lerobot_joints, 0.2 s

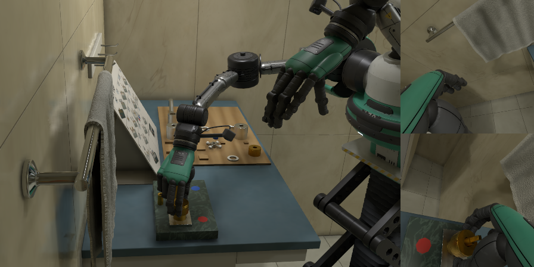R joints 92 31 -92 72 88 -46 -6, 645 -72 73, 0 -2 -100, 70 72 -1, 46, tips 14 16 125, 23 77 125, 7 77 125, -10 40 66, -21 39 59. L joints 99 40 -46 93 62 -108 37, 561 206 402, 0 0 -100, -100 0 0, 96, tips 15 12 123, 21 -106 124, 4 -106 125, -13 -107 122, -28 -104 102. Torso joints 213. Base. Camera 1053 780 669, -43 -81 -39, -89 45 5
{"right_j1.pos": 91.8, "right_j2.pos": 31.2, "right_j3.pos": -91.7, "right_j4.pos": 72.3, "right_j5.pos": 88.1, "right_j6.pos": -46.5, "right_j7.pos": -5.7, "right_grip.pos": 47, "right_thumb_x.pos": 14.5, "right_thumb_y.pos": 16.2, "right_thumb_z.pos": 124.7, "right_index_x.pos": 23.2, "right_index_y.pos": 77.0, "right_index_z.pos": 125.3, "right_middle_x.pos": 6.6, "right_middle_y.pos": 76.6, "right_middle_z.pos": 125.4, "right_ring_x.pos": -9.8, "right_ring_y.pos": 40.4, "right_ring_z.pos": 65.5, "right_little_x.pos": -21.4, "right_little_y.pos": 38.7, "right_little_z.pos": 59.4, "left_j1.pos": 99.1, "left_j2.pos": 39.9, "left_j3.pos": -45.6, "left_j4.pos": 92.7, "left_j5.pos": 61.9, "left_j6.pos": -107.8, "left_j7.pos": 37.2, "left_grip.pos": 100, "left_thumb_x.pos": 15.1, "left_thumb_y.pos": 12.0, "left_thumb_z.pos": 123.1, "left_index_x.pos": 21.1, "left_index_y.pos": -105.7, "left_index_z.pos": 124.2, "left_middle_x.pos": 4.0, "left_middle_y.pos": -106.2, "left_middle_z.pos": 125.3, "left_ring_x.pos": -12.5, "left_ring_y.pos": -106.9, "left_ring_z.pos": 121.5, "left_little_x.pos": -28.1, "left_little_y.pos": -104.4, "left_little_z.pos": 102.2, "t1.pos": 212.8, "forward.pos": 0.0, "left.pos": 0.0, "turn_left.pos": 0.0}

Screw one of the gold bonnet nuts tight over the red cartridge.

{"right_j1.pos": 88.5, "right_j2.pos": 28.0, "right_j3.pos": -85.3, "right_j4.pos": 63.1, "right_j5.pos": 100.5, "right_j6.pos": -53.1, "right_j7.pos": -33.4, "right_grip.pos": 36, "right_thumb_x.pos": 15.4, "right_thumb_y.pos": 22.2, "right_thumb_z.pos": 124.7, "right_index_x.pos": 23.8, "right_index_y.pos": 71.9, "right_index_z.pos": 125.3, "right_middle_x.pos": 6.6, "right_middle_y.pos": 71.3, "right_middle_z.pos": 125.4, "right_ring_x.pos": -9.8, "right_ring_y.pos": 40.4, "right_ring_z.pos": 66.0, "right_little_x.pos": -21.0, "right_little_y.pos": 38.8, "right_little_z.pos": 58.8, "left_j1.pos": 99.1, "left_j2.pos": 39.9, "left_j3.pos": -45.6, "left_j4.pos": 92.7, "left_j5.pos": 61.9, "left_j6.pos": -107.8, "left_j7.pos": 37.2, "left_grip.pos": 100, "left_thumb_x.pos": 15.1, "left_thumb_y.pos": 12.0, "left_thumb_z.pos": 123.1, "left_index_x.pos": 21.1, "left_index_y.pos": -105.7, "left_index_z.pos": 124.2, "left_middle_x.pos": 4.0, "left_middle_y.pos": -106.2, "left_middle_z.pos": 125.3, "left_ring_x.pos": -12.5, "left_ring_y.pos": -106.9, "left_ring_z.pos": 121.5, "left_little_x.pos": -28.1, "left_little_y.pos": -104.4, "left_little_z.pos": 102.2, "t1.pos": 212.8, "forward.pos": 0.0, "left.pos": -0.1, "turn_left.pos": 0.0}
